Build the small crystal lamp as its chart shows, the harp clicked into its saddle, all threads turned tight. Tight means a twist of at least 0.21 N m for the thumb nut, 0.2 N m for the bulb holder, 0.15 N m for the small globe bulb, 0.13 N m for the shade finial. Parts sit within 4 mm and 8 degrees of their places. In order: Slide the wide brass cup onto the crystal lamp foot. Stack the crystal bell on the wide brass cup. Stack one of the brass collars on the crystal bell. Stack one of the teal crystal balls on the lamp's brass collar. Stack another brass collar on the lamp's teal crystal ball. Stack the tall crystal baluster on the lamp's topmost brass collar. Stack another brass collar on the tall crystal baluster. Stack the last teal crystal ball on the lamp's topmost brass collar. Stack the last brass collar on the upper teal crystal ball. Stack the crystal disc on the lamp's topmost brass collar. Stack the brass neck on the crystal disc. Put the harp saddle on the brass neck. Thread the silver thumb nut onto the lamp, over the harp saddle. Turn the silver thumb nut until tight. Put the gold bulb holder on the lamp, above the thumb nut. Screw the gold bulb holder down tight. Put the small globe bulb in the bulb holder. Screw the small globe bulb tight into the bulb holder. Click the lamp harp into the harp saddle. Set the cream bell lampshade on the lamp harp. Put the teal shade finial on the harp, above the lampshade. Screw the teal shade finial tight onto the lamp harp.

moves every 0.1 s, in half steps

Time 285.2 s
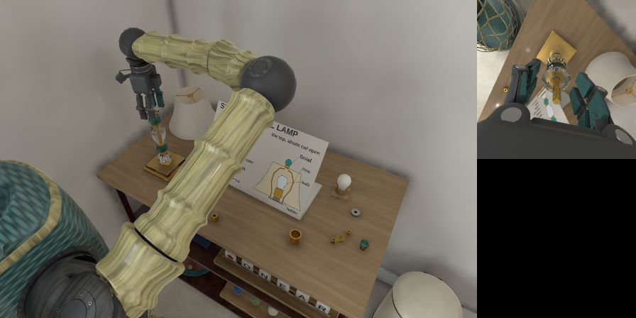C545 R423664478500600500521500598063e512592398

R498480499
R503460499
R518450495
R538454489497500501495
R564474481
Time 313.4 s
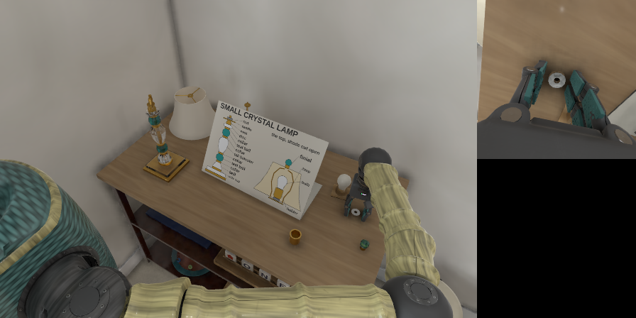C545 R592728418500600500408500540044e568641304

R498498499500500500471
hold
hold
hold
hold
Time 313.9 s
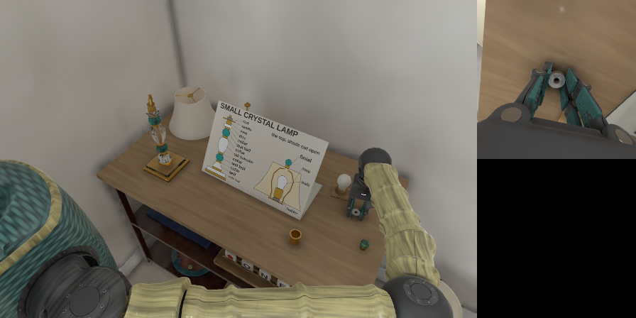C545 R592728417500600500408500540026e568641304

hold
R497476501
R496452500
R482428496500496500500
R465416491500492500500e500480476
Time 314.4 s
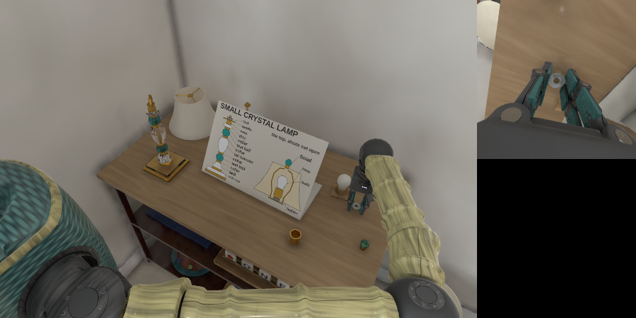C545 R590717417500600500408500538026e568638302

R449412486498490499500
R438416483498488499500
R430416484499486502500
R427418487499488502500
R425422497499488502500
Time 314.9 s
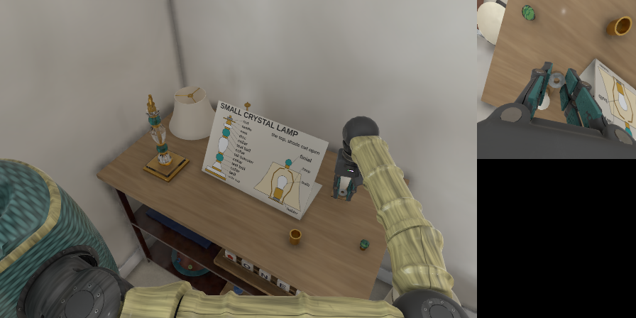C545 R572694413501600500404501528026e567631294

R421426506497488501500
R416432517497490501500e499480522
R413440527499492502500e499480537
R410450538499492502500e499478546
R411454545e498476558
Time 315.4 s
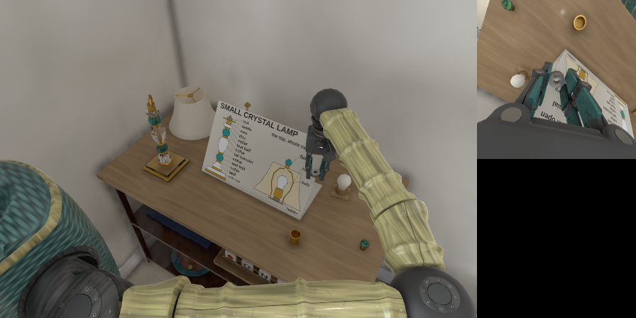C545 R550678420500600500402500519026e567625300

R408458548499496502500e495476568
R409460551499496502500
R411460552500496500500
R413460553500494500500
R412462550
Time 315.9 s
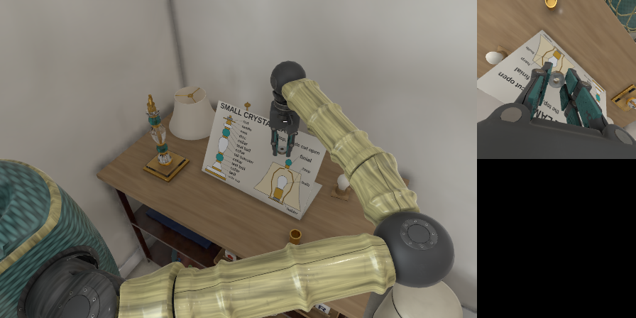C545 R526667434500600499401500515026e565617319

R412462550502496501500e481476575
R412460550502496501500e479478576
R413462551500496500500
R413462551500494500500
R411462552
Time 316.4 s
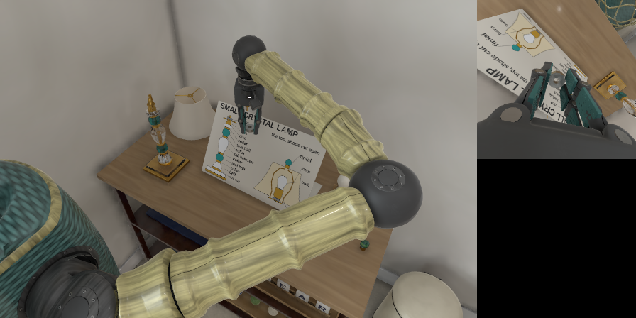C545 R504658447501600499401501512026e558609341

R412460550502496501500
R412460550502496501500e461474577
R412460550500496500500e456474579
R412464550500496500500e452474577
R410466549502494501500
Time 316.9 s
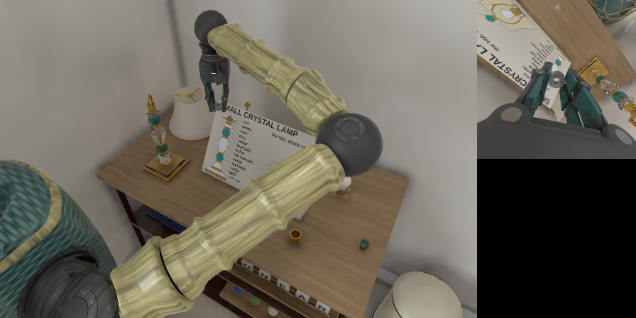C545 R478646463501600499400501507026e547601363

R408470548502492501500
R405476545500492500500
R402484541500492500500
R399492538502488501500
R398500535502486501500
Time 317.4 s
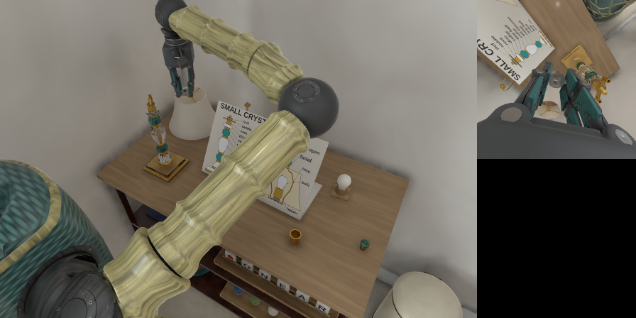C545 R454642474501600499400501499026e531595382

R397508533502486501500
R396512530500486500500
R404512527500486500500
R415512523501488503500
R437510518501492503500
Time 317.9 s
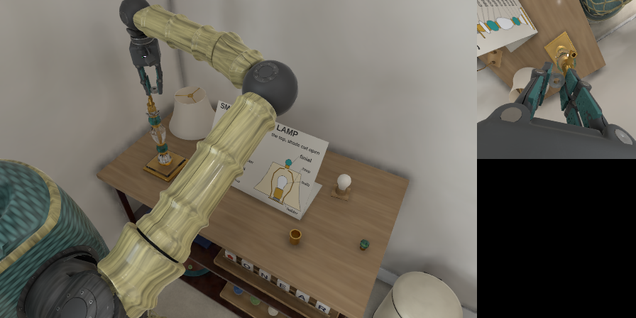C545 R426645482500600499401500486026e514594399

R457506511502494501500
R478502505
hold
hold
hold
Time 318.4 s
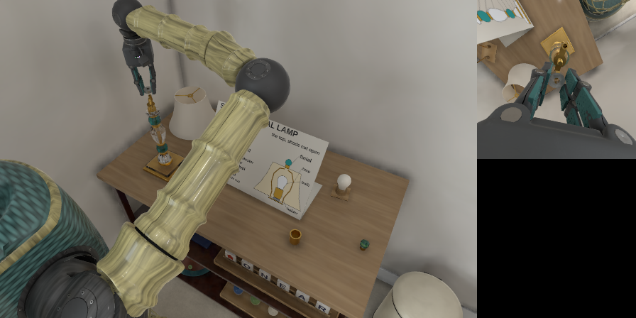C545 R422645484500600500401500484025e510594402

hold
hold
R503500484
R506500472
R506504472e518508490
R503510479
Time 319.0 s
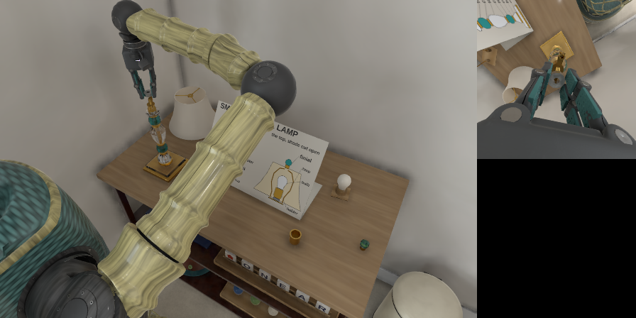C545 R423646479500600500401500484025e513595400

R500516489
R499514497
R500512500
R500512500
hold
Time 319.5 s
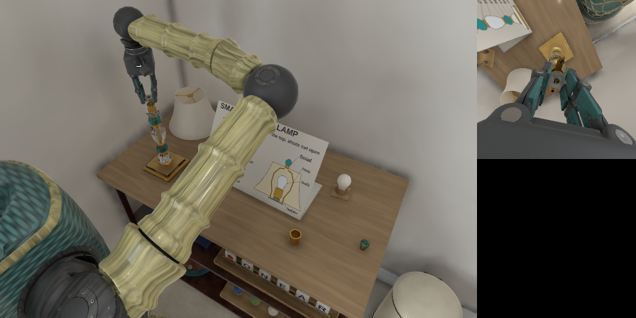C545 R423650478500600500401500484025e514597400

hold
hold
R498506499
R500512500
R500514500
R500512500
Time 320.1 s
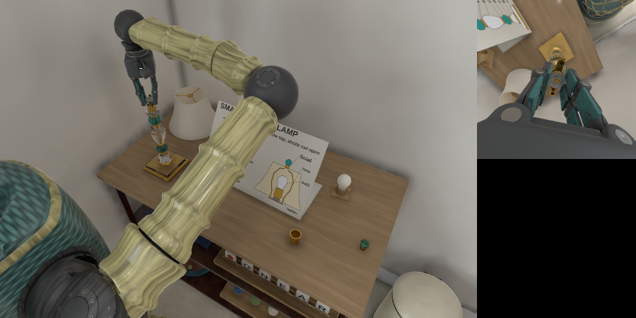C545 R423652478500600500401500484025e514598400

R498508499
hold
hold
R500502500500544500500
R500502500500588500500
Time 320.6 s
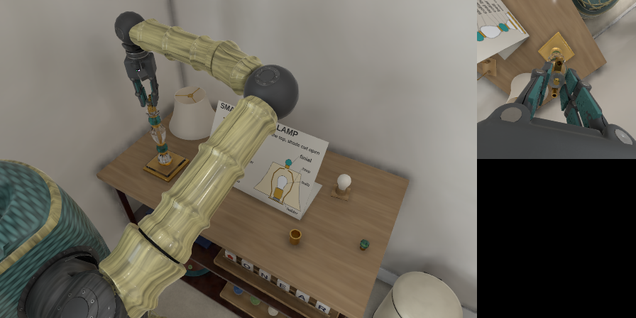C545 R423653478500600500400500506025e514597400

R500502500500604500500
R500502500500604500500
R498502499500604500500
R498502499500604500500
R498502499499606502500
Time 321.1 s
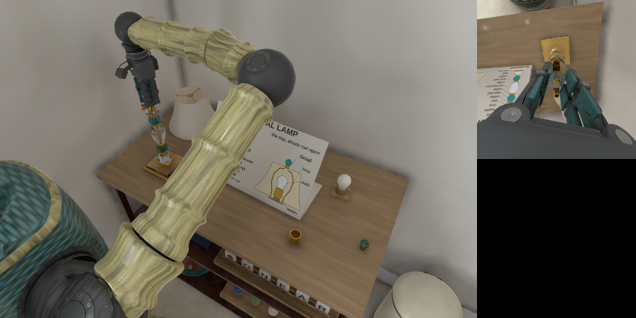C545 R423653478500600500451500587025e511587397

R498502499500604500500
R498502499500604500500
R498502499500604500500
R498502499500604500500
R500502500500604500500
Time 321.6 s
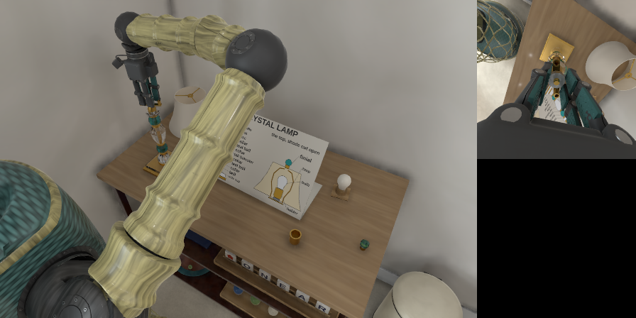C545 R423653478500600500546500589025e506575393

R500502500500604500500
R500502500500606500500
R500502500500604500500e462448483
R500502500500604500500
R500502500500604500500
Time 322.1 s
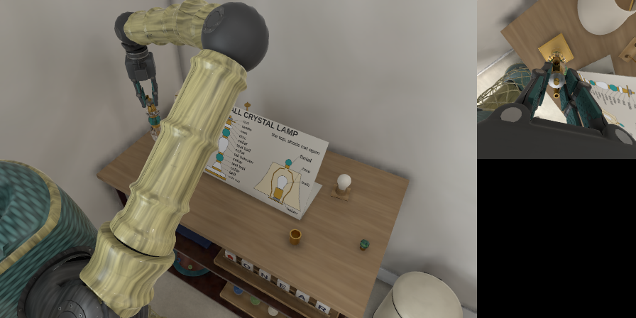C545 R423653478500600500598500519025e497562389

R500502500500604500500
R500502500500604500500
R500502500500604500500e440448482
R500502500500604500500
R500502500501604498500
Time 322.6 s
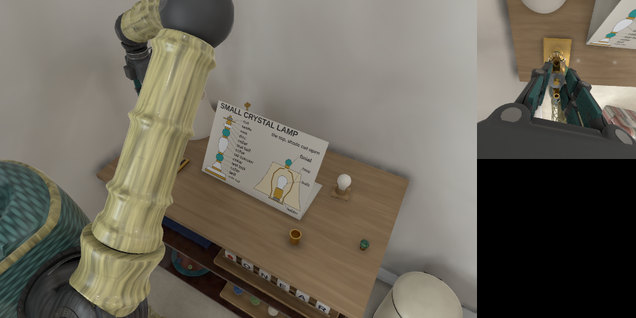C545 R423653478500600500562500422025e482549384

R500502500500604500500
R500502500500604500500
R500502500499604497500e415458484
R500502500499598497500
R500502500499560497500
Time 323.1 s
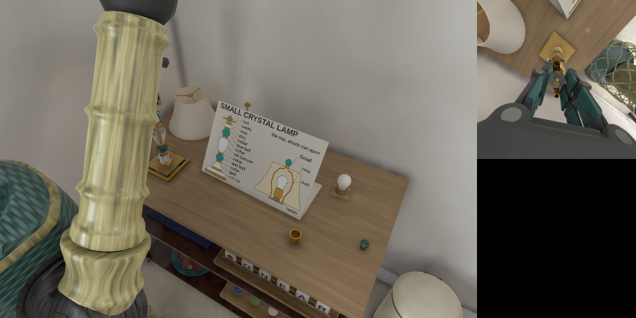C545 R423653478500600500474500403025e463538380

R500502500499520497500
hold
hold
R500500500500500500500
hold
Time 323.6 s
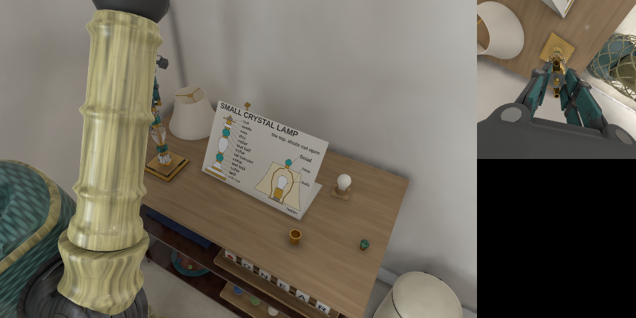C545 R423653478500600500470500405025e460537379

hold
hold
R500500500500500500500
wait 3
R500500500500500500512
hold
hold
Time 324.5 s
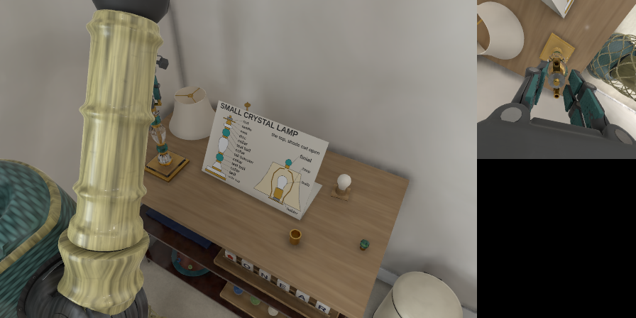C545 R423653478500600500470500405038e460537379

hold
hold
R498500499500472500500e538516508
R500500500500432500500e586538519
R504502502500408500500
R504502502500400500500
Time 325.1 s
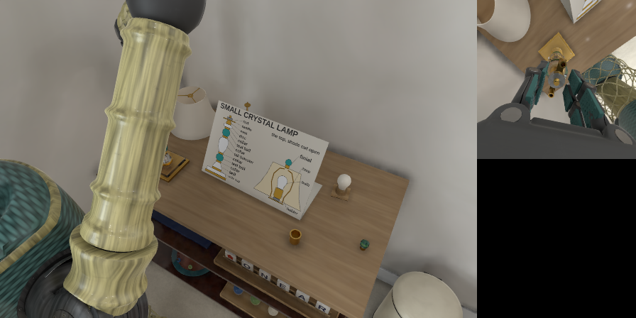C545 R424653478500600500513500401038e474543382

R498500499500398500500
R498500499500398500500
R500500500500400500500
R500500500500398500500
R498500499500398500500
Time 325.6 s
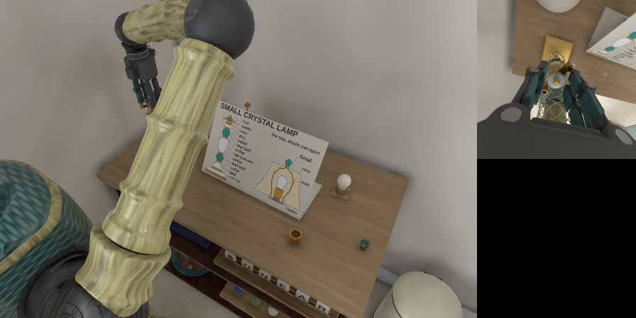C545 R423653478500600500589500454038e492556387

R498500499500398500500e543546517
R500500500500402500500
R500500500500406500500e526532512
R500502500500408500500
R497500501500406500500
